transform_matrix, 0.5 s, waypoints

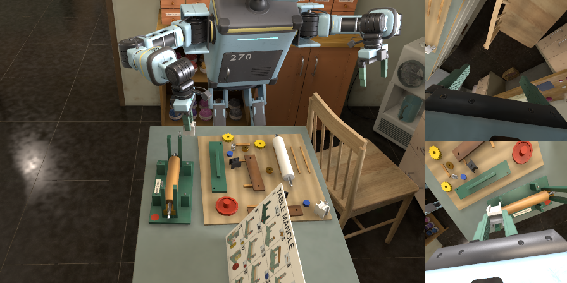R 548 -335 243, 5 13 -99, 94 -34 0, 27. L 443 385 311, 31 15 -94, -42 91 1, 110. Base. Camera 1658 -474 1128, -74 15 -65, 17 98 4
right matrix: 0.338 0.940 0.046 0.548 0.931 -0.341 0.128 -0.335 0.136 0.000 -0.991 0.243; gripper: 0.027
left matrix: -0.849 -0.424 0.314 0.443 -0.396 0.905 0.154 0.385 -0.349 0.006 -0.937 0.311; gripper: 0.110
base: 0.000 0.000 0.000

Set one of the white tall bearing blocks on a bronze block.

right matrix: 0.179 0.984 0.025 0.511 0.974 -0.181 0.134 -0.385 0.136 0.000 -0.991 0.227; gripper: 0.000
left matrix: -0.850 -0.425 0.313 0.444 -0.396 0.905 0.154 0.385 -0.349 0.007 -0.937 0.310
